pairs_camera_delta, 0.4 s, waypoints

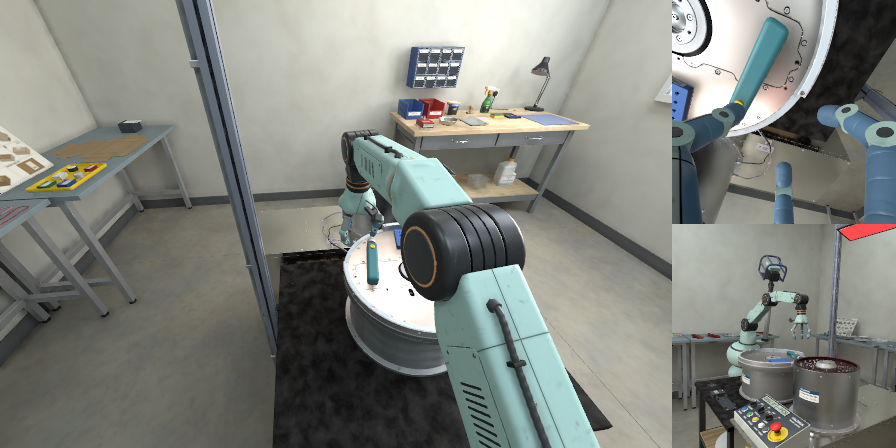R 54 21 744, 0 75 66, -100 -4 5, 74, tips 0 -49 147, 38 22 146, -38 22 146. Base. Head -8 36. Camera 747, 0 -81 -58

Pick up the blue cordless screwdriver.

position x=+51 y=+22 z=+53 rotation rx=+1.2 ry=+1.5 rz=+0.3 grip=+3 thumb thumb_x=+0 thumb_y=+3 thumb_z=+0 index index_x=+3 index_y=+1 index_z=+1 middle middle_x=-3 middle_y=+1 middle_z=+1
